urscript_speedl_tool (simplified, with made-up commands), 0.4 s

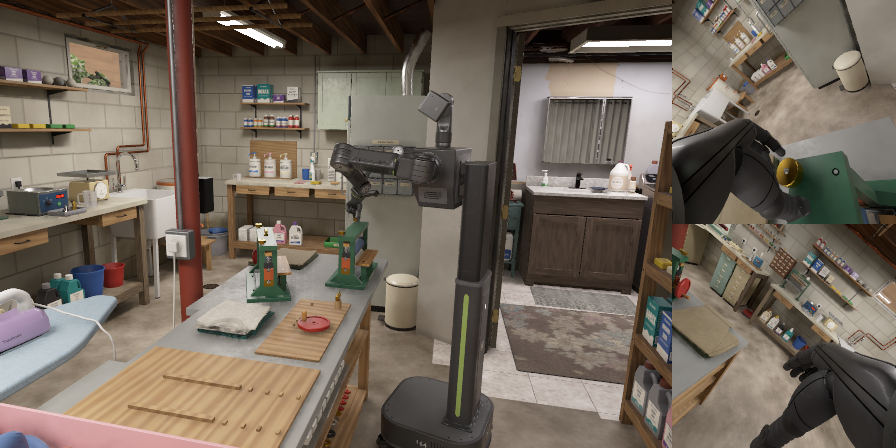R 215 280 2540, -18 98 -5, -97 -17 17, 80, tips 13 -7 104, 17 86 105, 3 85 105, -11 86 102, -23 85 87. L 105 426 2200, 0 100 0, 27 0 -96, 35, tips 12 -7 105, 12 -73 106, 6 -36 62, -8 -33 55, -17 -33 50. Base. Camera 667, 0 20 98, 100 -2 0

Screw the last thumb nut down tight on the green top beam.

right: speedl(in_tool([-0.001, -0.001, 0.000, 0.00, 0.00, 0.00]), a=5)
right: rq_move(0)
right: set_thumb([0.000, 0.000, 0.000])
right: set_index([0.000, 0.000, 0.000])
right: set_middle([0.000, 0.000, 0.000])
right: set_ring([0.000, 0.000, 0.000])
right: set_little([0.000, 0.000, 0.000])
left: speedl(in_tool([0.000, 0.012, -0.001, 0.00, 0.00, 0.00]), a=5)
left: rq_move(123)
left: set_thumb([0.000, 0.000, 0.000])
left: set_index([0.000, 0.000, 0.000])
left: set_middle([0.000, 0.000, 0.000])
left: set_ring([0.000, 0.000, 0.000])
left: set_little([0.000, 0.000, 0.000])
set_base([0.000, 0.000, 0.000])
